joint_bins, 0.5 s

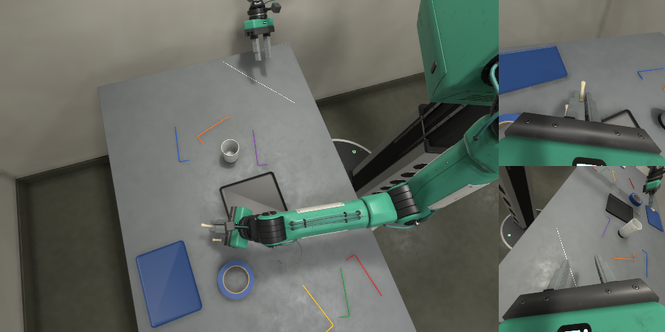R joints 14 33 -21 84 83 -90 46, 490 -239 138, -21 70 -68, 61 64 47, 50. L joints -1 6 13 90 28 -43 152, 609 369 93, 77 -8 -63, -10 -99 -1, 11. Torso joints 930. Base. Camera 520 510 1029, -1 -34 -94, -100 -6 3

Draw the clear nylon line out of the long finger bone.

128 128 128 129 128 128 128 116 173 144 143 53 134 157 124 17 127 128 128 128
